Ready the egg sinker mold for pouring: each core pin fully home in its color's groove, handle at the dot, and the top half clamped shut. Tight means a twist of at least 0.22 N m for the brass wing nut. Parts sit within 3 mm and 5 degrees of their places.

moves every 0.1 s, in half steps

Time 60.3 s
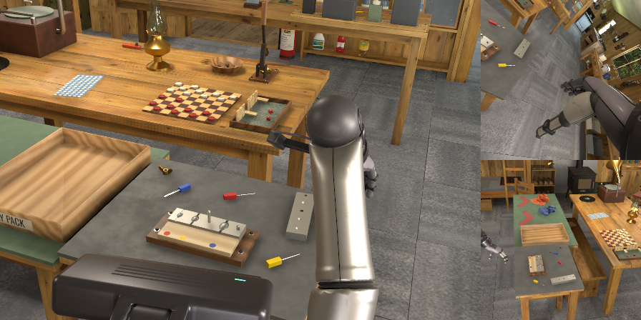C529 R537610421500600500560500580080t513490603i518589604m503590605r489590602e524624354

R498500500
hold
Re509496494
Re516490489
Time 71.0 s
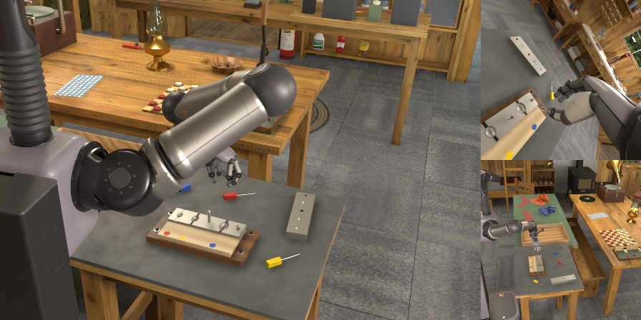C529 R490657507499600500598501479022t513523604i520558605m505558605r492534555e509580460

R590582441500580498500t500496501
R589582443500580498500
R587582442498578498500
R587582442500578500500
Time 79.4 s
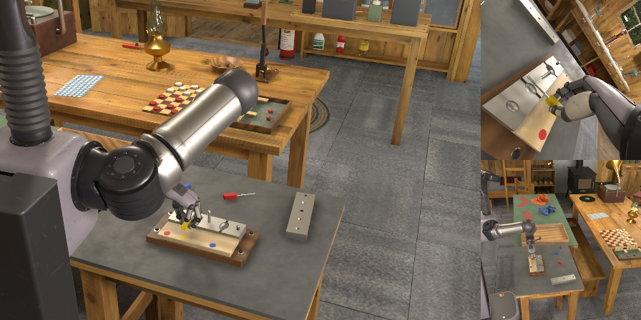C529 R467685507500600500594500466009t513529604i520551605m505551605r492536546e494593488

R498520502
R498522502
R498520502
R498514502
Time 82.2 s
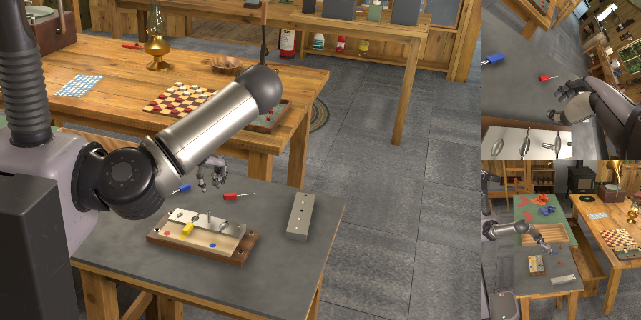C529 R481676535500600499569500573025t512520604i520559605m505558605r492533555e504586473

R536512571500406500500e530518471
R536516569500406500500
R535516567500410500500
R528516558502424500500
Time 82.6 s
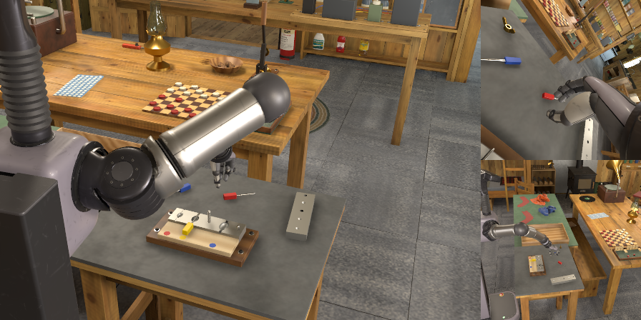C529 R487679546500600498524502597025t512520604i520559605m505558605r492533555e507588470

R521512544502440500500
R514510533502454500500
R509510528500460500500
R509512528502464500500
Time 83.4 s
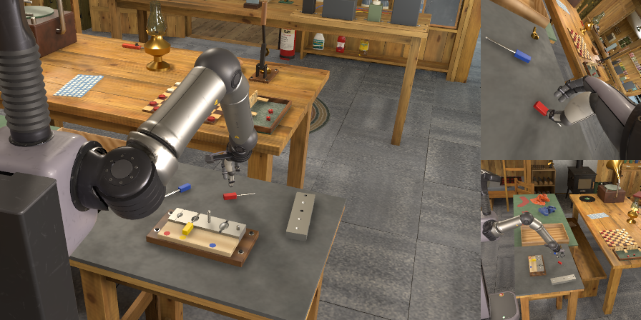C529 R493685557500600500478500598025t512520604i520559605m505558605r492533555e486583489

hold
hold
hold
hold
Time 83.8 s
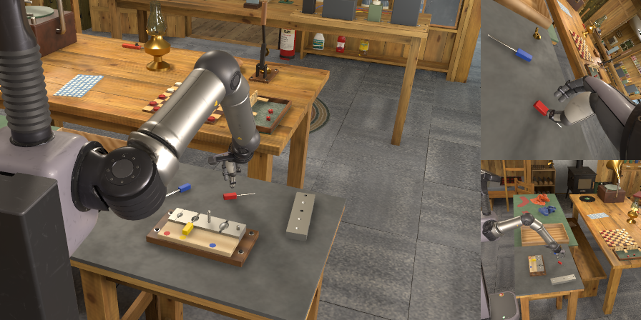C529 R493686557500600500476500597025t512520604i520559605m505558605r492533555e485585491

hold
R498514500
R498528500500498498500
R498542500
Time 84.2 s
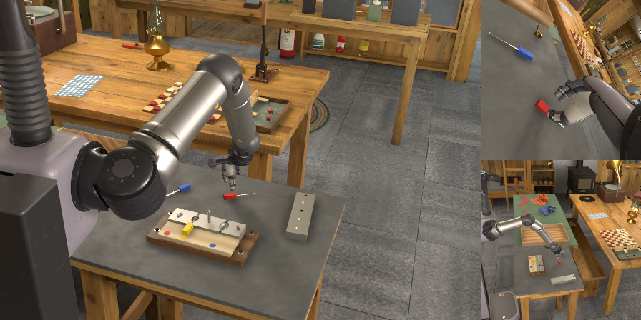C529 R493689557500600500476500597025t512520604i520559605m505558605r492533555e486586491

R498544500
R500540498
R498534498t500504500i500496500m500496500
R498524500m500495500
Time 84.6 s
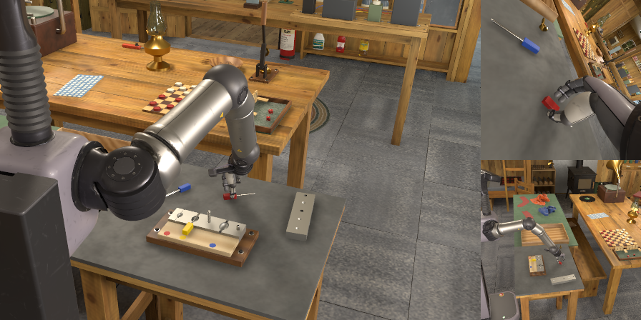C529 R493695557501600500475500597023t512522604i520557605m505557605r492533555e489592492

R498516500t500504500i500496500
R498508500t500504500i500495500m501495500
R498506498i500495500m501495500
Rt500503500i500495500m500495500
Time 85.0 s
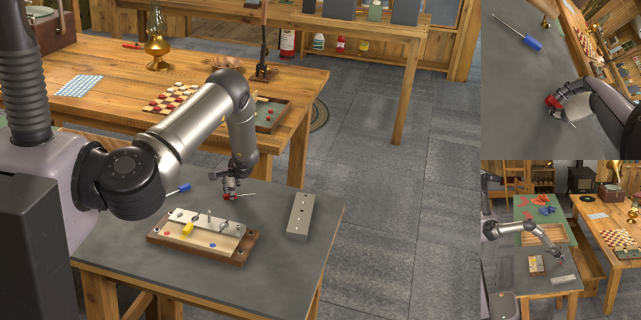C529 R493697557501600500475500597013t513526604i520552605m506551605r492533555e490594492

Rt500503500i500495500m500495500
Rt500499500i500495500m499500500
Rt500504499i499498499m500498499
Rt501510497i499497498m500496497r500501498
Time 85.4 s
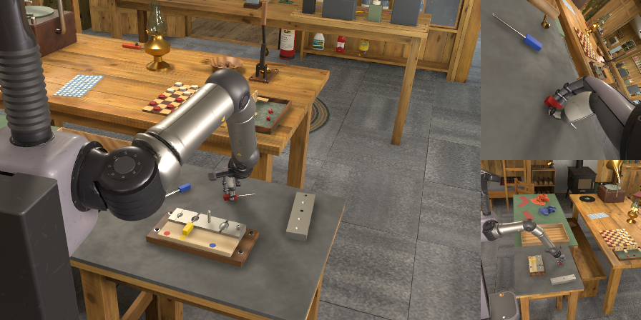C529 R493697557501600500475500597012t512525605i521549606m505550605r492533555e490594492

Rt502516495i498496498m500493497r500500497
R496486499i499495498
R493464495500498500500i499494498r500500498
R483446483500488500500t501512496r500500498
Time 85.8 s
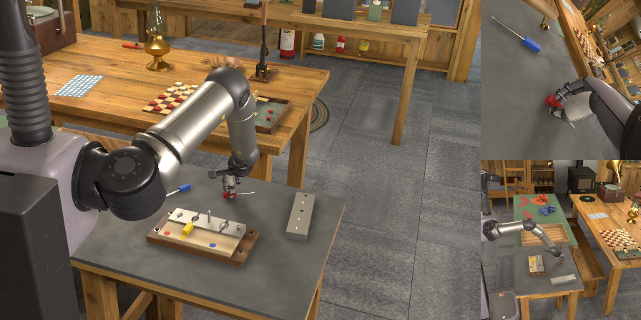C529 R493695557500600500475500597009t513527604i520550605m506549605r492534552e490593491

R467440460500476500500m499493497r500500498
R454444439500466500500r500500498
R444456427500458500500
R441468422500454500500r500501498e504452466
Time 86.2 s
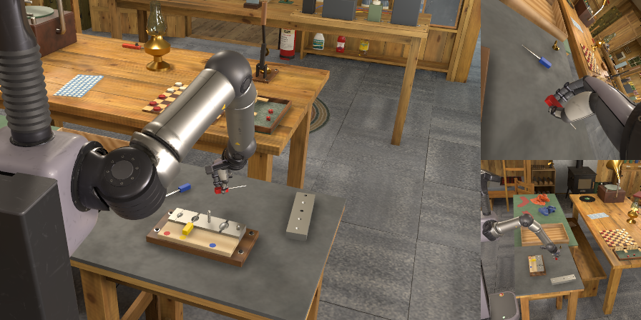C529 R486687548501600500457500590009t513527604i520550605m505549605r492534550e490583486

R439476422500454500500
R439480422498454500500
R439482422498454500500r500501498
R439484422498452500500
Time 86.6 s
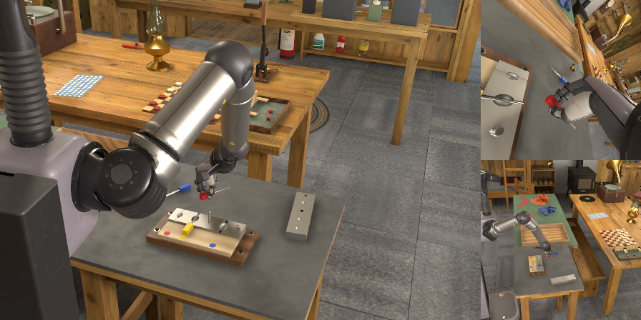C529 R476684535501600500436501577009t513527604i520550605m505549605r492535548e491577481

R439486422500454502500
R439488422500454502500e490474486
R438490424500454502500e488476488
R440492424498454500500
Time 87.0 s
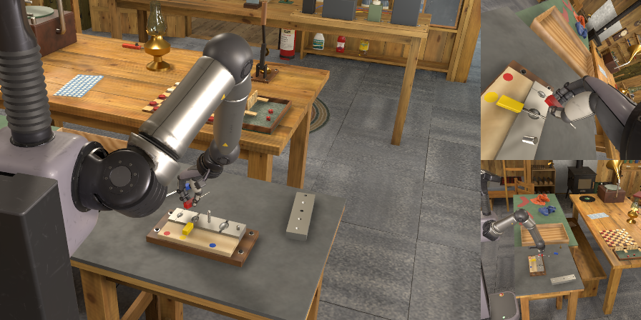C529 R467682523500600500418500557009t513527604i520550605m505549605r492536547e490573478

R440496424498454500500
R445506429498458500500
R456522441500464500500
R468526460500476500500
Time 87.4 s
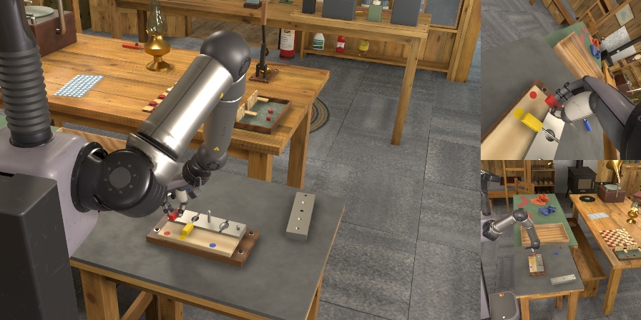C529 R459683512501600500407501538009t513527604i520550605m505549605r492536547e489571477

R481520478
hold
hold
hold
hold
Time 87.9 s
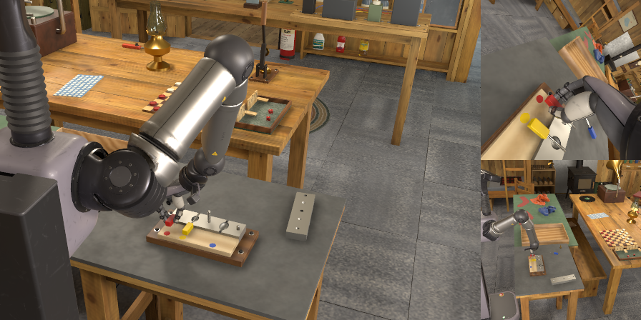C529 R457685510500600500406500534009t513527604i520550605m505549605r492536547e491574478

R498508502500496500500
R498516502500494500500
R498520502
R498520502
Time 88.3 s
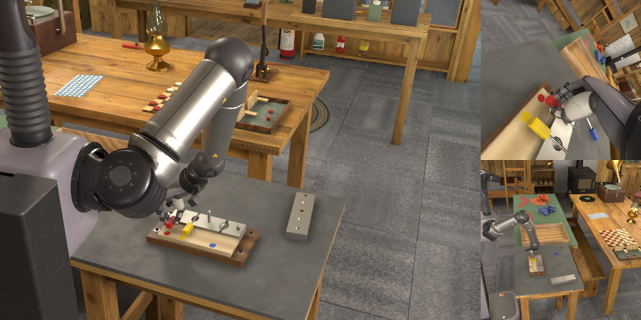C529 R457687511500600500405500532009t513527604i520550605m505549605r492536547e491575480

R500516502
R500510502
R499506504
R499502506t500509498i499495499m500495498r500501500
